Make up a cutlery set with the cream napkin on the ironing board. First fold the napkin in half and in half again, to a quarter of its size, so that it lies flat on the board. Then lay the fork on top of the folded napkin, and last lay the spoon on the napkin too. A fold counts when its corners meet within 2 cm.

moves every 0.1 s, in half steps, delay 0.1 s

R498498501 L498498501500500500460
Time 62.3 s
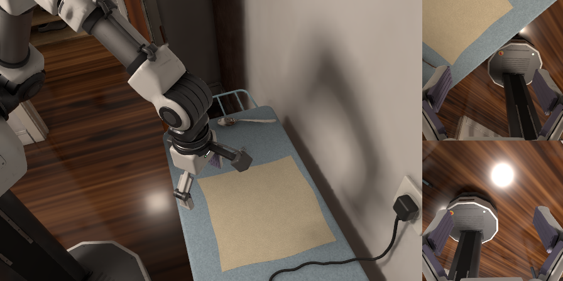C547 R441675228500600500449500414096e385575261 L480642350500600500449500414096e426538382

L516506502499494498460
L544518502498484494460
L573532503498476489479
L592540502498468487500
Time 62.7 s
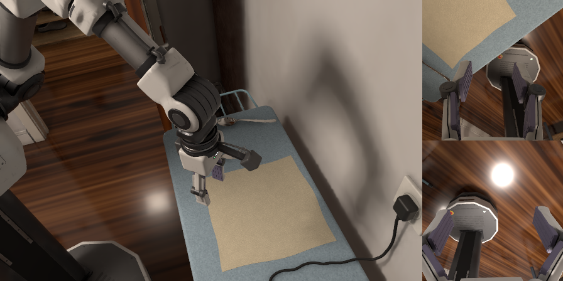C547 R441675228500600500449500414096e386575261 L486644350502600499455501411050e429541382

L602544503499464484500
L605544503499464484500
L605544503499464484500
L604544502496464483500
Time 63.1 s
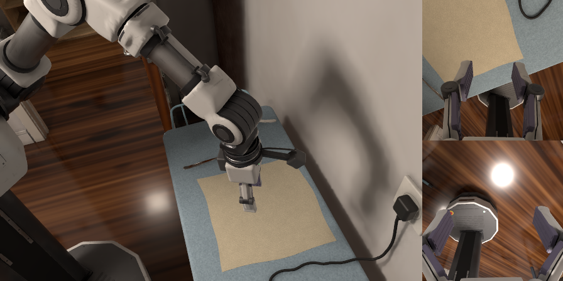C547 R442675228500600500449500414096e385575261 L507653350511599500478503403050e441552382

L604544502498464482500
L605544503498464482500
L605542503498464482500
L604542502498464482500
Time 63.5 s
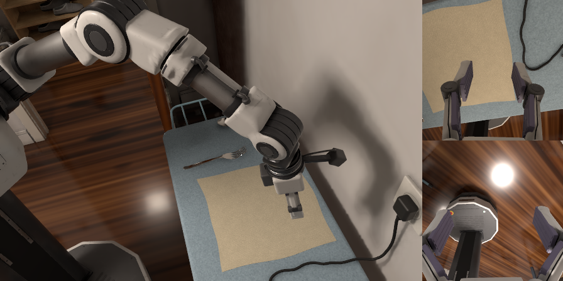C547 R442675228500600500449500414096e385575261 L528663350520598503503503400050e452570380

L589536502497468485500
L568530501498476487500
L540516503499486491500
hold
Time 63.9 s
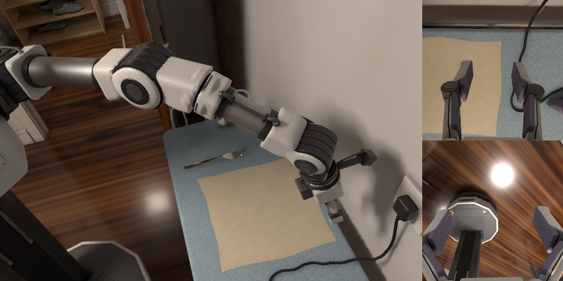C547 R442675228500600500449500414096e385575261 L546670350527596507523501403050e460593377

L498496501499498496500
L494496502
hold
hold
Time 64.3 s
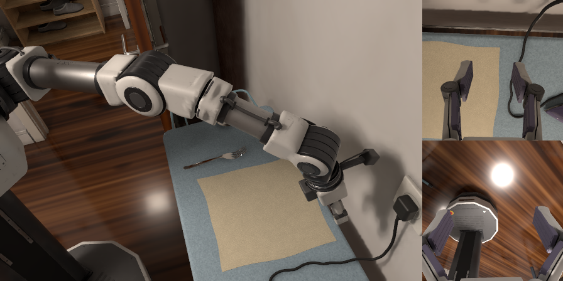C547 R441675228500600500449500414096e385575262 L547670350529596507525500403050e460598377

hold
hold
R497502502 L492502503
R496514501e503528498 L492514503e501536497
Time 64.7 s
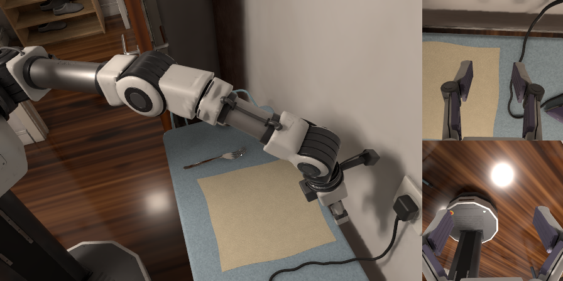C547 R442675228500600500449500414096e385575261 L547670350529596507525500403050e460598377

R496532501e503546498 L494530502e501554497
R497548499e505560497 L496546501e502570496
R500552500e507562496 L496552501e502570496
R498550501e505560497 L494550502e503566498
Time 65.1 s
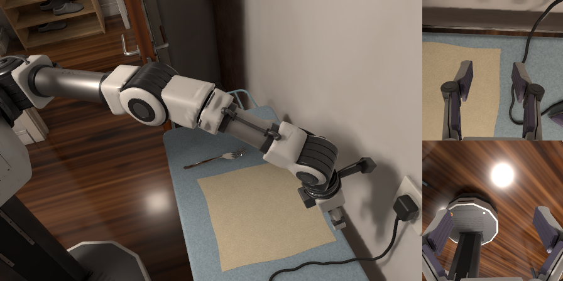C547 R441683228500600500449500414096e386581261 L547678350529596507525500403050e460604377

R497546502e503556498 L494544502e502564499
R497540502e503554498 L492538503e502560499
R497538502e503552498 L492538503e502560499
R497538499e503552498 L495538503e502560499
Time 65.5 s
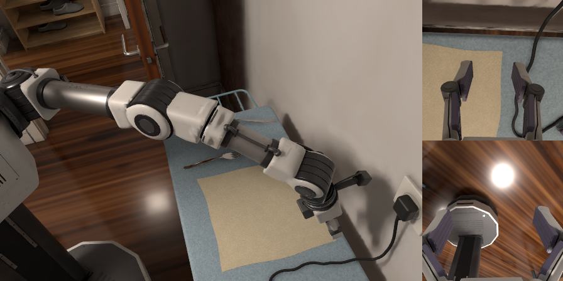C547 R442693228500600500449500414096e386590261 L547688350529596507525500403050e460613377

R497536499e503550498 L495534503e502558499
R497530499e502548499 L494530502e502554499
R497518502e500536500 L494518502e501544497
hold
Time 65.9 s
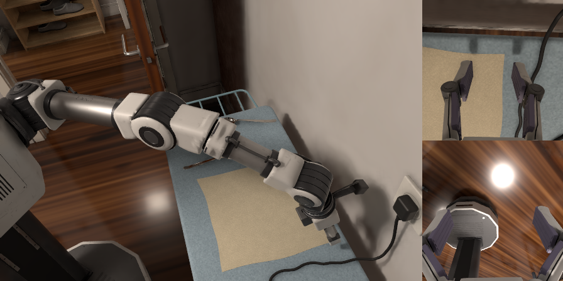C547 R442700228500600500449500414096e386598261 L547695350529596507525500403050e460621377

hold
hold
hold
hold
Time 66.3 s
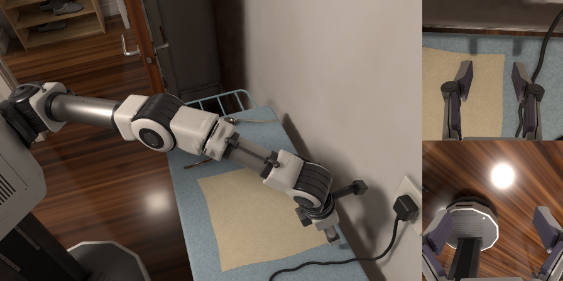C547 R441700228500600500449500414096e385600262 L547695350529595507525500403050e460623377

L494500502
L491510501
L491522501
L494530502
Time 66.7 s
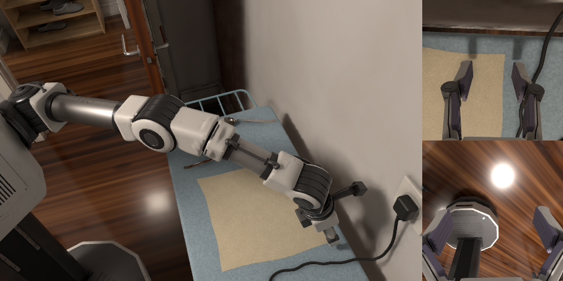C547 R441700228500600500449500414096e385600261 L546697350529596507525500403050e460623377

L497528502
L497520502
L497512502
hold
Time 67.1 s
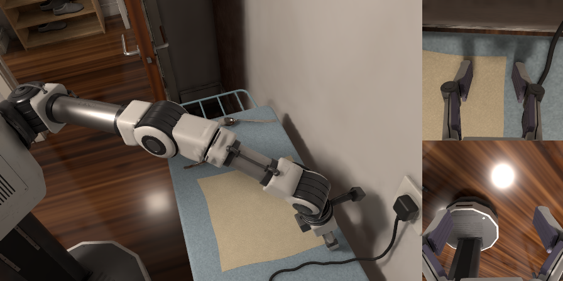C547 R441700228500600500449500414096e385600261 L547701350529595508525500403050e461627376

L497510502498502501500
hold
L497510502497500499492
L494508506
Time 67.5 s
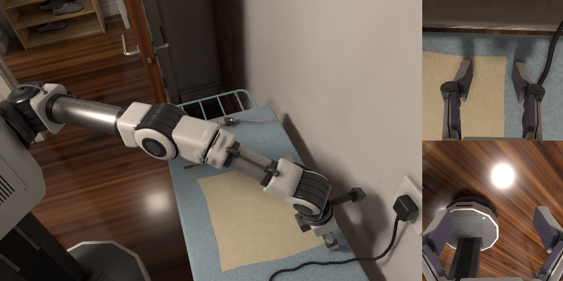C547 R441700228500600500449500414096e386600261 L547701350528596508524501403050e461629376

L494508509497500499488
L494508509
L495508508497500499490
L495508510497500499490
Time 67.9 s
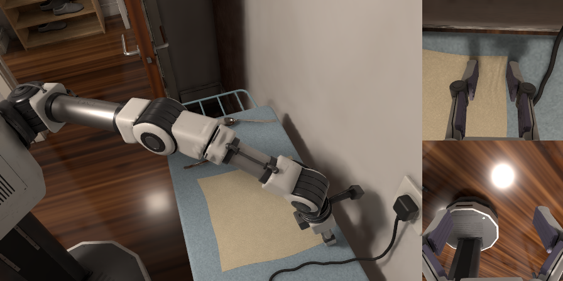C547 R441700228500600500449500414096e386600261 L546701352529595508524501403033e461626377

L494508509497500499490
L495508510498500501490
L495508510498500501491
L493508512
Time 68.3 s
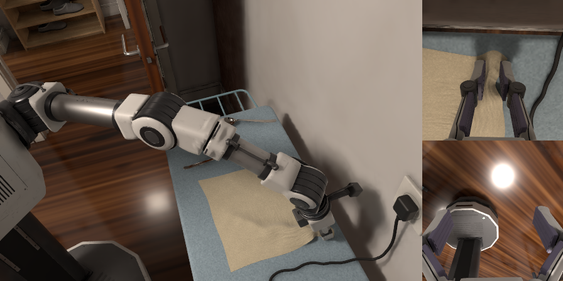C547 R441700228500600500449500414096e385600261 L546700353529596507524500403015e461623378

L493508512500500500496
L492508513
L493508512500500500495
L493508512
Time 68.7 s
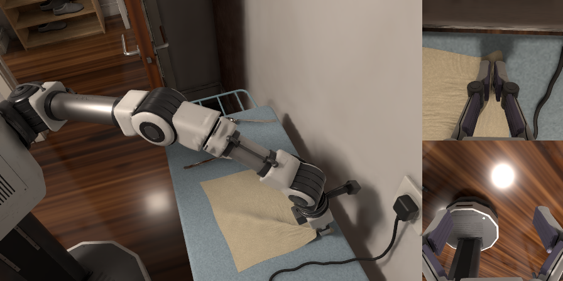C547 R441700228500600500449500414096e385600261 L545701355529595507524500403003e461621379

L494508513
hold
hold
hold
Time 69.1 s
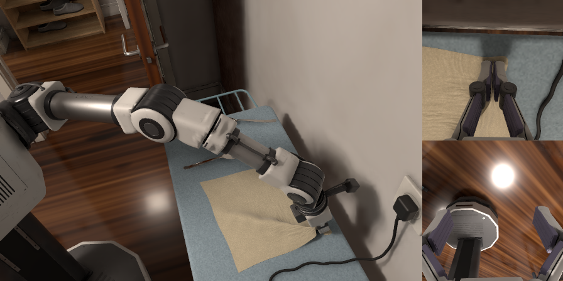C547 R441700228500600500449500414096e385600261 L545701356529595507524500403002e461619380

L494480516498500508500
L492462532498500516500
L490448543496500519500
L487448549496500519500
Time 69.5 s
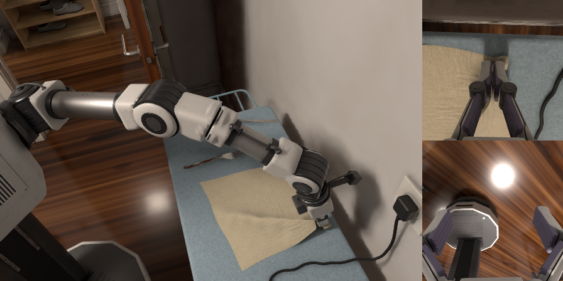C547 R442700228500600500449500414096e385600262 L545696360522597506524500403002e461618382

L486454555496500517500
L484462560498500516500
L482474564497498514500
L483484569497498514500
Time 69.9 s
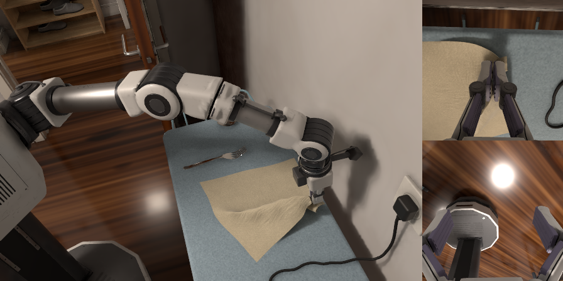C547 R441700228500600500449500414096e385600261 L543688371511599503524500403002e463614390

L481496570497500514500
L483506569499500513500
L484512563499500510500
L486518555500500507500
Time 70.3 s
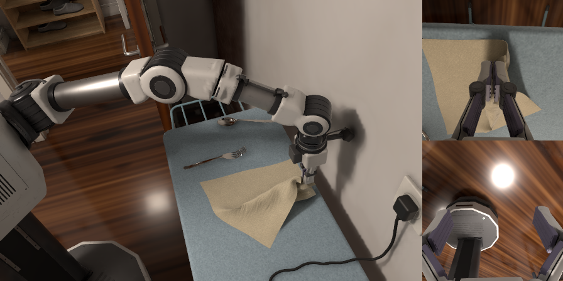C547 R441700228500600500449500414096e385600261 L540688385502600501524500403002e464611400

L486524548
L486526540
L488528536500500500500
L489528534
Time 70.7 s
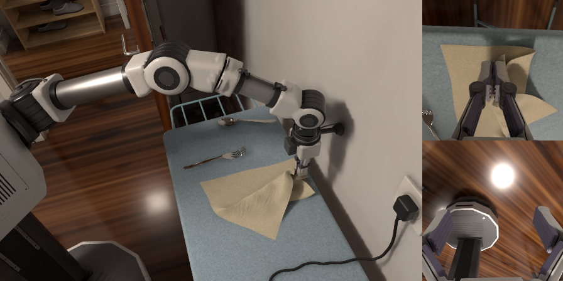C547 R442700228500600500449500414096e385600261 L538693394499600501524501403002e465611406

L489528531
L489526526
L492514517
hold
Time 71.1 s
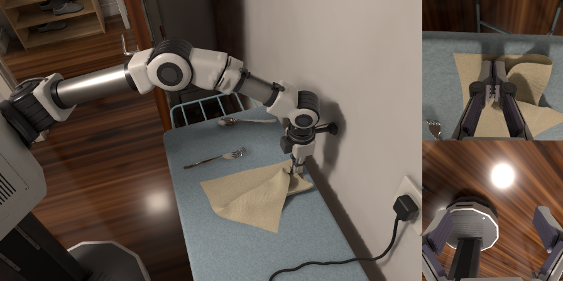C547 R442700228500600500449500414096e385600261 L537699400499600500524501403002e465612411

hold
hold
hold
hold
L493496500
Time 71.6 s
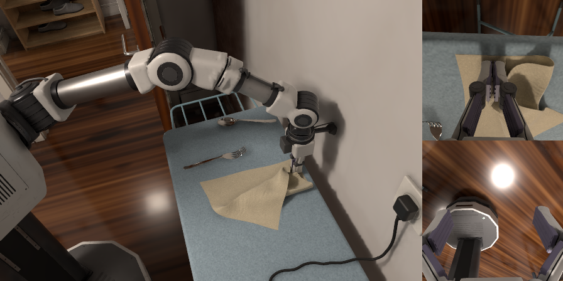C547 R441700228500600500449500414096e385600261 L537699400499600501524501403002e465612411

L490494499
hold
hold
L497498499
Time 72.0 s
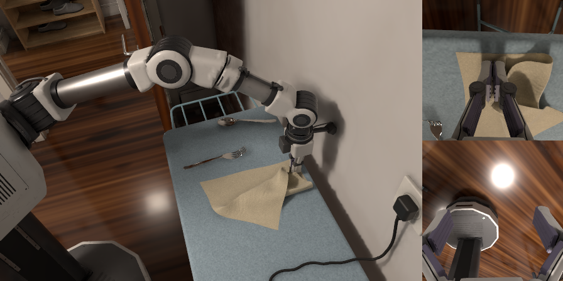C547 R441700228500600500449500414096e385600261 L536699400499600501524501403002e465611411

L497498499
L497498502500500500510
L493496512500500500508
L490496518499500498531
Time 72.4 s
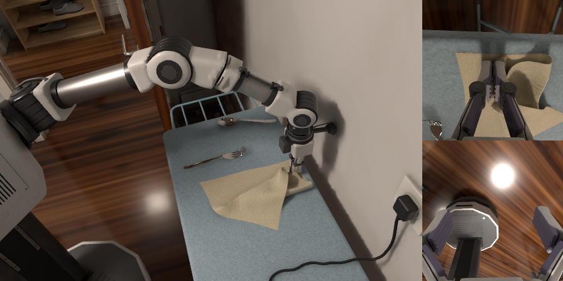C547 R442700228500600500449500414096e385600261 L536699400499600501524501403003e465611411

L490496521
L490496525
L487490532
L486474530500500500517
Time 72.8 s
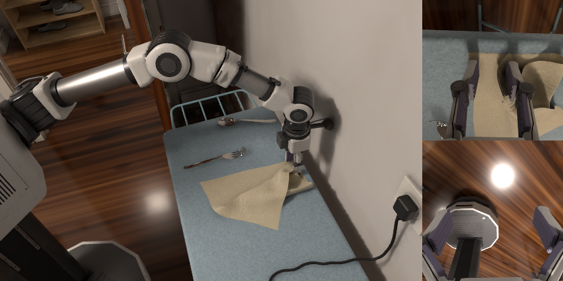C547 R441700228500600500449500414096e385600261 L535699405500600500524500403034e464609415

L484446513500498500500
L480430480500496500500
L471448438503490501500
L464478404503486501500
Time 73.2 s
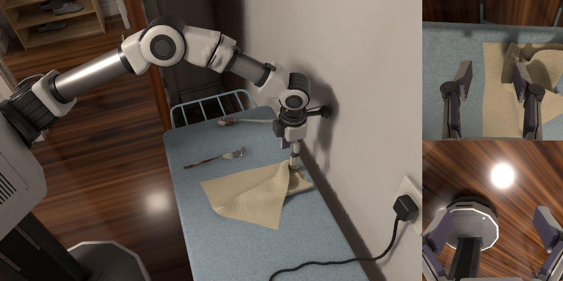C547 R442700229500600500449500414096e385600261 L533691407500600499525499403051e462602420

L461496389500484500500
L461500389498484501500
L460500390498484501500
L460500390497484499500
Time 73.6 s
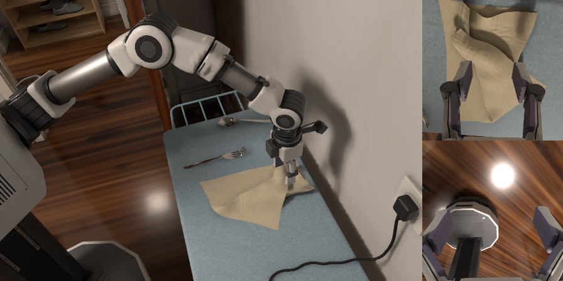C547 R442700228500600500449500414096e385600261 L526688387500600501535501406051e459595407

L459502389497484499500
L463510400497486499500
L472530428498490501500
L483540459
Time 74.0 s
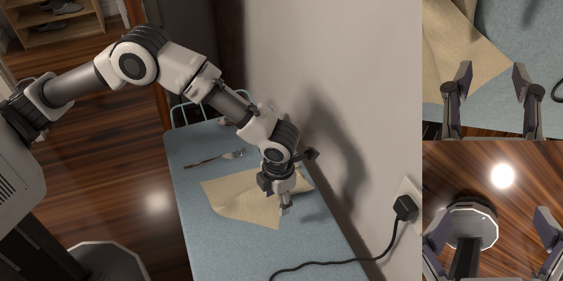C547 R441700228500600500449500414096e385600262 L519689365500600500545500411051e455593392

L492528484
L496510498
L497500502499500498500
hold
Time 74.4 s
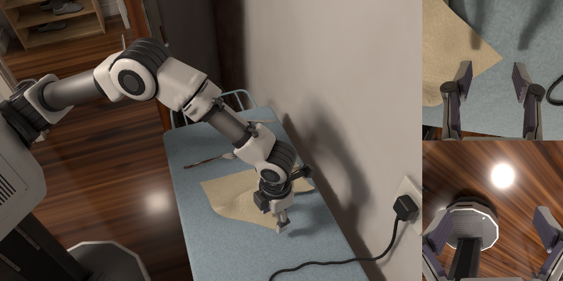C547 R442700228500600500449500414096e385600261 L517695359500600500547500412051e456596387

hold
hold
hold
L498498501
L499498503
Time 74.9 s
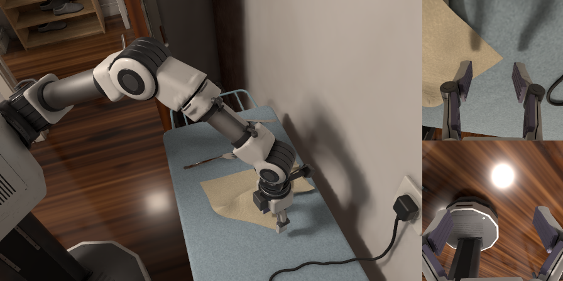C547 R441700228500600500449500414096e385600261 L517695359500600500547500412051e456596387

hold
hold
hold
L497502499
L496514501
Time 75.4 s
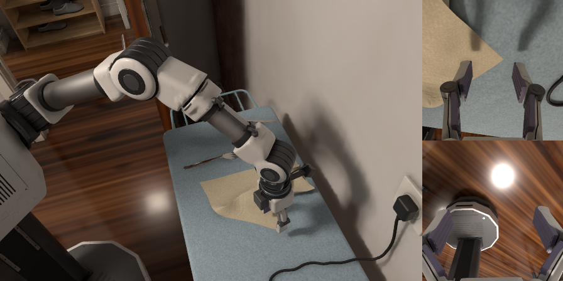C547 R441700228500600500449500414096e385600261 L517695360500600500547500412051e456597387

L496526501
L497532502
L497530502501498502500
L497518502
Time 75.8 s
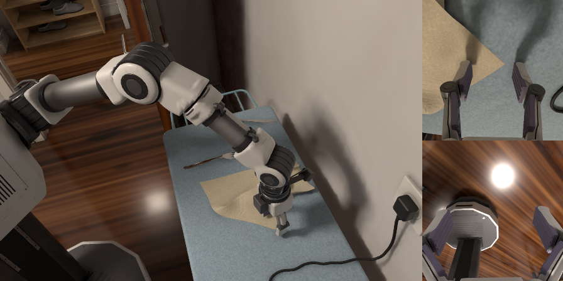C547 R441700228500600500449500414096e385600261 L517700360500600500547500412051e457599386

L496510501500500500500
L497508499
hold
L497506499
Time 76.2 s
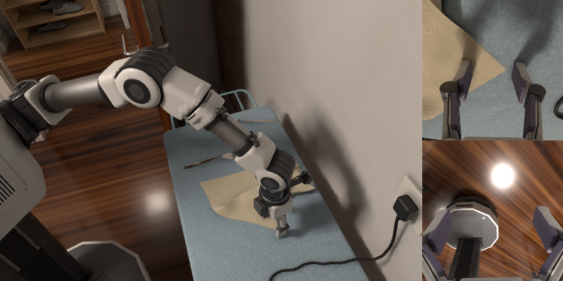C547 R441700228500600500449500414096e385600261 L517702360500600501547501412052e458601386

L497506502497500499492
L496504505
L494504506499500498487
L494506506
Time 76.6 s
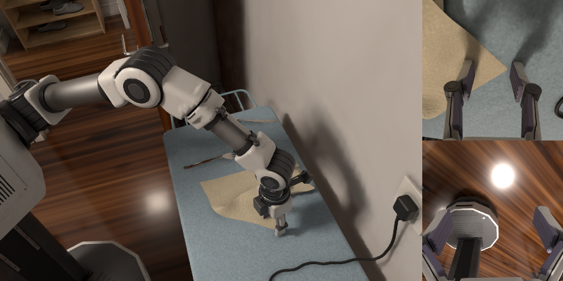C547 R441700228500600500449500414096e386600261 L516701360499600501547501412044e458601386

L494506506497500499490
L494504509
L494506509497498499490
L494506509499500498490
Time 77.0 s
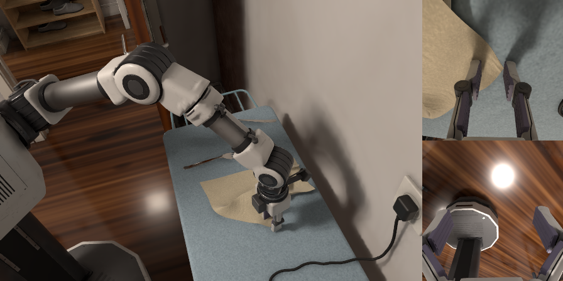C547 R441700228500600500449500414096e385600261 L516701362499600501547501412028e457600387

L494506506499500498490
L494504509500500500495
L495504508498500501497
L494504509
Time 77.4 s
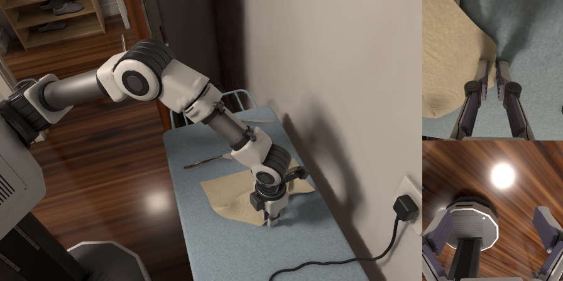C547 R441700228500600500449500414096e386600261 L515701363500600501547501412011e457599389

L492504510499500498495
L492506510
L492506510
hold
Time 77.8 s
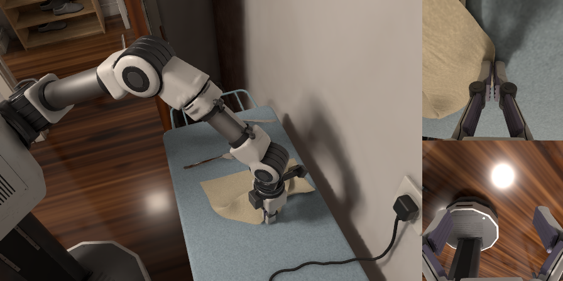C547 R441700228500600500449500414096e385600261 L514701365500600500547500412002e457597390

hold
hold
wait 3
L496504505
hold
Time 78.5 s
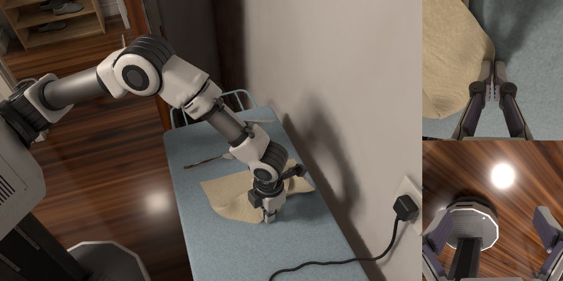C547 R441700228500600500449500414096e385600261 L514701365500600500547500412002e457597391

hold
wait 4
L488476508500492500500
L478454517500482500500
L466438525500478500500
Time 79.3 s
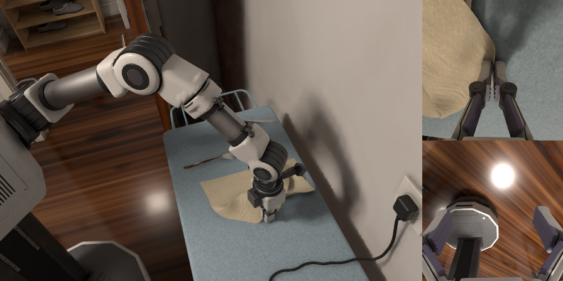C547 R441700228500600500449500414096e385600261 L513700366500600500549500413002e457596391

L456440528501478502500
L450444533501478502500
L446452535500478500500
L442464540500478500500
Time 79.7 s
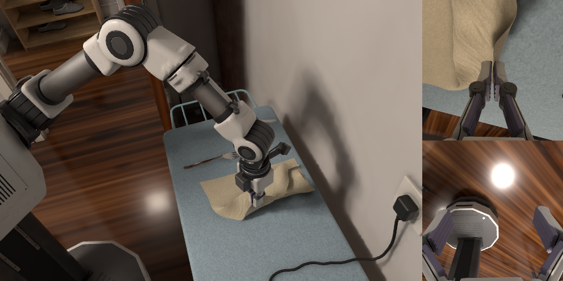C547 R441700228500600500449500414096e385600261 L506689371500600500561500421002e451583399

L441476541501478502500
L437492543501478502500
L437506543501478502500
L437518543501478502500
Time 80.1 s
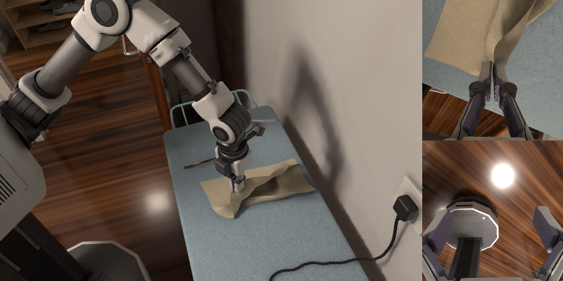C547 R441700228500600500449500414096e385600261 L494684379500600500573499431002e445574410

L441524541501480502500
L451528534501484502500
L460532526501488502500
L466536522500490500500
